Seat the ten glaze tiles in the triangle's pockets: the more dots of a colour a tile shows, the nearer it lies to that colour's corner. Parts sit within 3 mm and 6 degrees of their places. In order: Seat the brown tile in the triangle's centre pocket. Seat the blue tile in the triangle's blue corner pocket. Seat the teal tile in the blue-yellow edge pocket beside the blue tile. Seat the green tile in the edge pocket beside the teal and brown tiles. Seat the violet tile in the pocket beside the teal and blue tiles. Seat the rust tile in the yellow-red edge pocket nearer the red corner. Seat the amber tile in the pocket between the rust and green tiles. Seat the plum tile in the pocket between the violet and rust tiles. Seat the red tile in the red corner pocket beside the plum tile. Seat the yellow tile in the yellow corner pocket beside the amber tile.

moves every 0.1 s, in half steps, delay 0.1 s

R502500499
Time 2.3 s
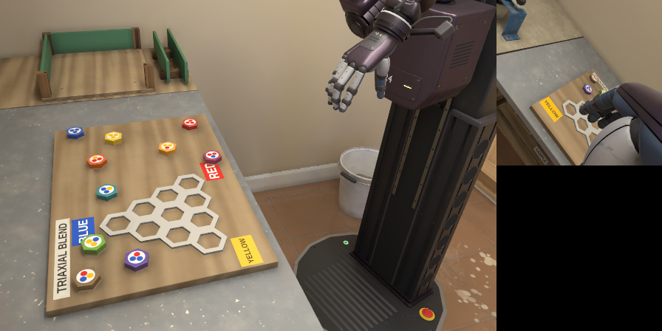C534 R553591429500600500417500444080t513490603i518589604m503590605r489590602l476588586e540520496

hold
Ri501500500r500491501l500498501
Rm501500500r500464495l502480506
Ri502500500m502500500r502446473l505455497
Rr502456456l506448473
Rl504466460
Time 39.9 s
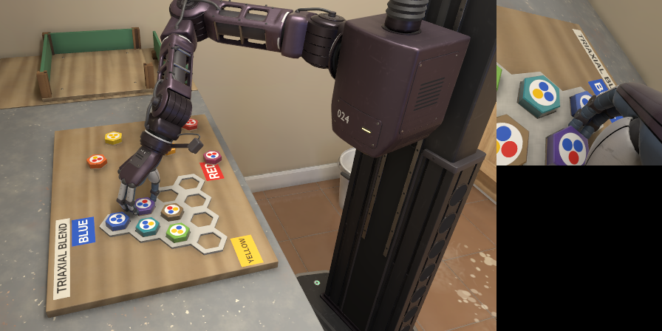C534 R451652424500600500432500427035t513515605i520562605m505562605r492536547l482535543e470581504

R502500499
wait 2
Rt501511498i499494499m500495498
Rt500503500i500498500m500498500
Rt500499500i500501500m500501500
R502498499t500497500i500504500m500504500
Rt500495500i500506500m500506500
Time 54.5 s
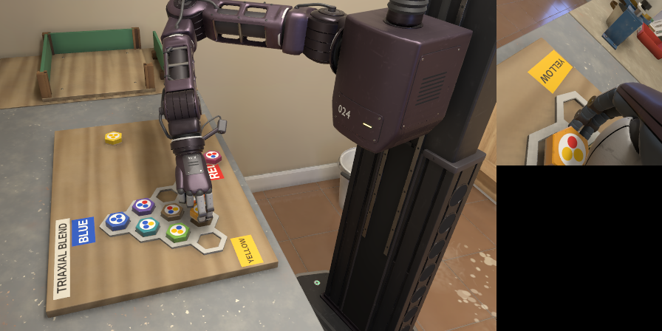C534 R482649417500600501531500405035t514513605i520561605m505561605r491535547l482535543e469580500

R502500499
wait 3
R502498501
hold
R502498501
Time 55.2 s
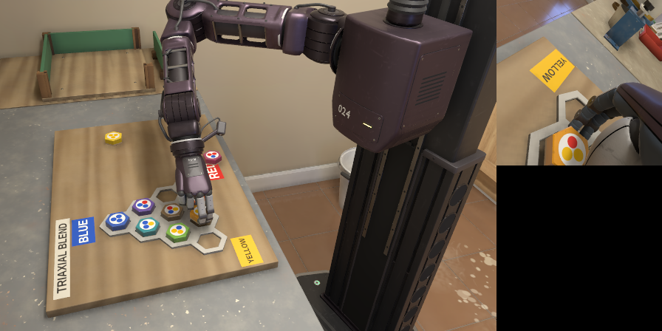C534 R482650417500600500532500405035t514513605i520561605m505561605r491535547l482535543e469581500

hold
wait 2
R502502499
R502508499500498500500
R504512501500496500500
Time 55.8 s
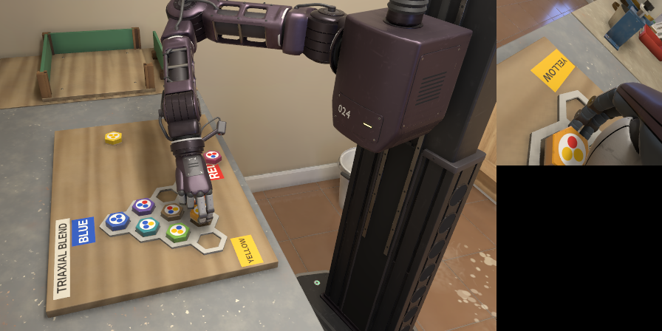C534 R482650418500600500532500405035t514513605i520561605m505561605r491535547l482535543e469581500

R504512499
R502510499
R502506499
R502504501
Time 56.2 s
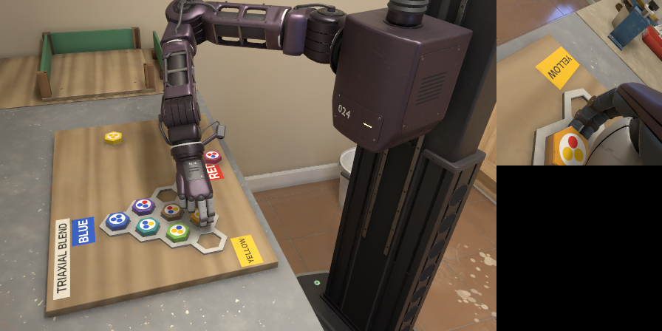C534 R482652418500600500533500406035t513513604i520561605m505561605r491535547l482535543e469582499

hold
hold
R502500499
hold
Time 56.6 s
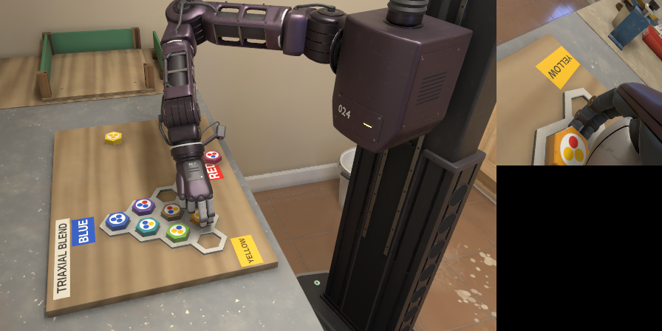C534 R482652418500600500533500406035t513513604i520561605m505561605r491535547l482535543e469582499

hold
hold
R502500499
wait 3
Rt500514498i499493499m500493498r500501500
R502502501t500506500i500497500m500497500
Rt500499500i500501500m500501500r500499500
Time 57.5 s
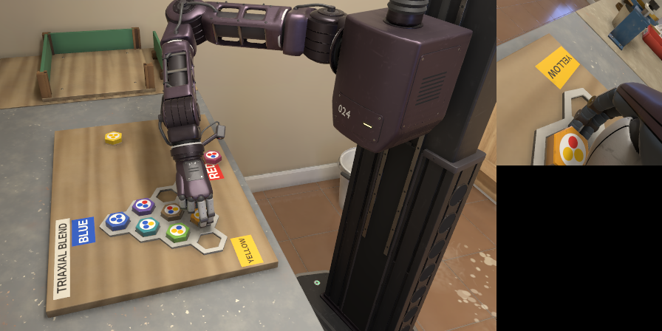C534 R482652418500600500533500406035t513513604i520561605m506561605r491535547l482535543e468582499

Rt500497500i500503500m500503500r500499500
Rt501495500i500504500m500504500
R502496501t500492500i500510500m500510500r500500503l500499503
R503480503500504500500t500495500r500499503
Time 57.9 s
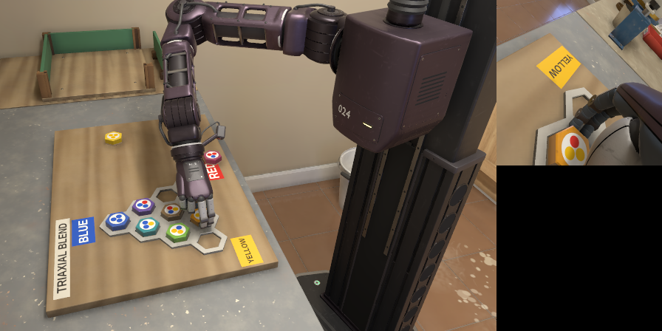C534 R482653418500600500533500406041t513511605i520564605m506564605r491535547l482535543e469582499

R503462510500508500500t499498500i500506500r500499506l500499505
R502456539500514500500i500501500m500502500
R503460572500520500500
R505476598500524500500m500499500r500500502l500500501
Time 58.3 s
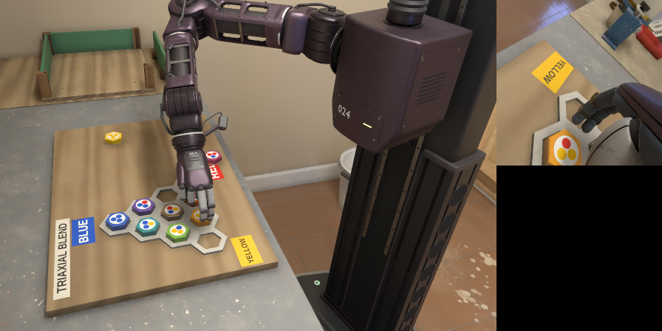C534 R482647421500600500528500404054t513506605i520572606m506573605r492534553l482534547e470580505

R505490609500524500500r500500502l500500501
R505496609500522500500
R505498607502522499500
R503500609502522499500
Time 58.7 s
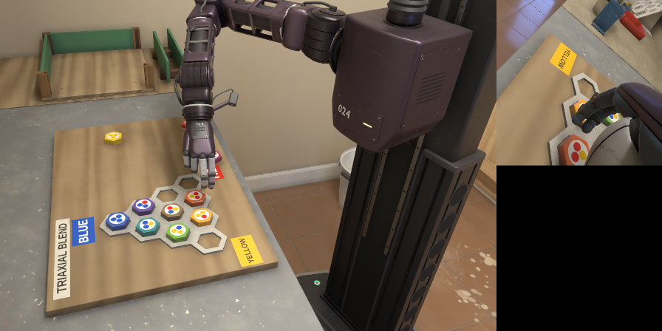C534 R482644442500600499512499401053t512506605i520572606m506572605r491534555l481534549e484581528

R503502607502522499500
R505506598500522500500e617520571
R504510582502522499500e599516551
R502518553502518499500
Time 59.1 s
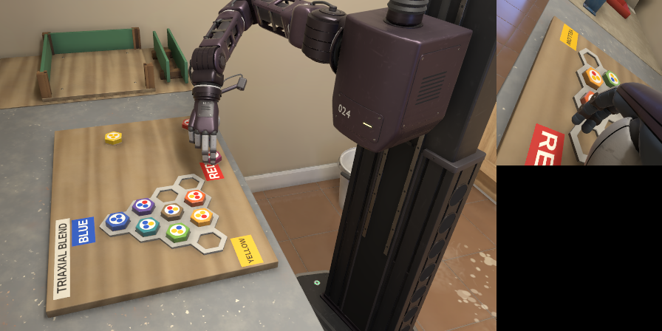C534 R483644464500600500496500400053t512506605i520572606m506572605r491534555l481534549e507584546

R500522531502514499500
R499516511
R498506501
hold
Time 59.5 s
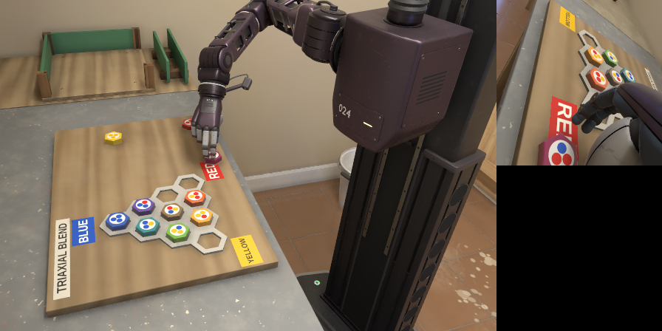C534 R483647472500600500486500401053t512506605i520572606m506572605r491534555l481534549e516585550

hold
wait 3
R499500496
hold
hold
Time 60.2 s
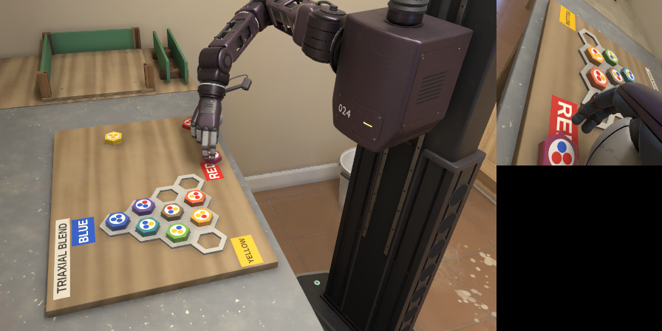C534 R483648472500600500486500401053t512506605i520572606m506572605r491534555l481534549e516585550

hold
R501514496t500505500i500496500m500495500l501499501
R501526496
R499526498i500496500m500495500
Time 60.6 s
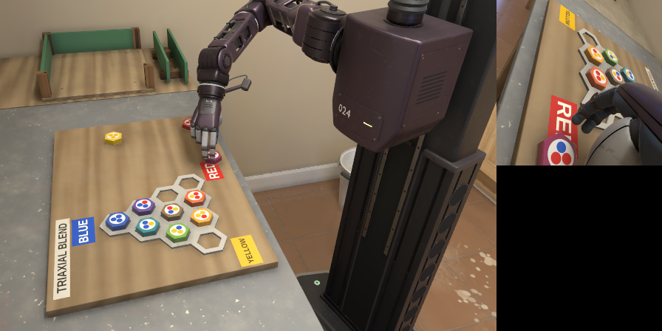C534 R483648472500600500486500401052t512507605i520571606m506571606r491534555l482533549e515585550

R500518500t500504500i500495500m500495500
R501510498t500504500i500495500m500495500
Rt500504500i500495500m500494500
Rt500504500i500494500m500494500
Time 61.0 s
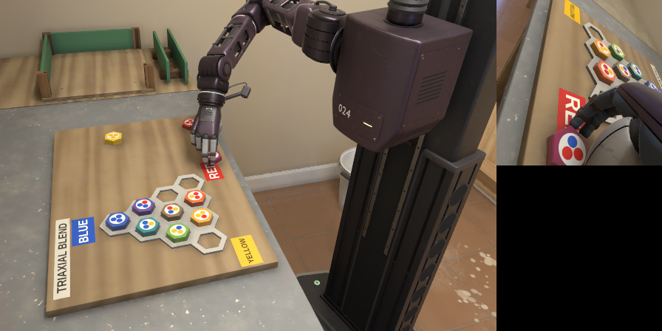C534 R483653472500600500486500401040t512512605i520565606m506564606r492534555l482533550e513584549

Rt500499500i500494500m500499500
Rt500503499i500498499m500498499
Rt501510498i499497499m500496498r500500499l500500499
Rt501517497i499495499m499493498r500500497l500500498
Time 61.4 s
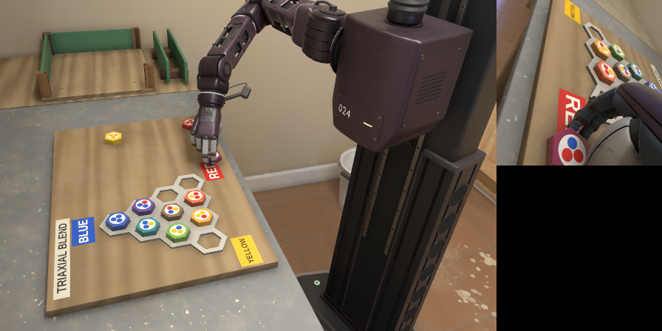C534 R483653472500600500486500401037t512512604i520561605m506562605r492534555l482533550e513584549

Rt501517497i499493499l501500498
R501496498i499492499m500492498l501500498
R501492498500502500500r500500498l501500498
R499476496500508500500r500500498
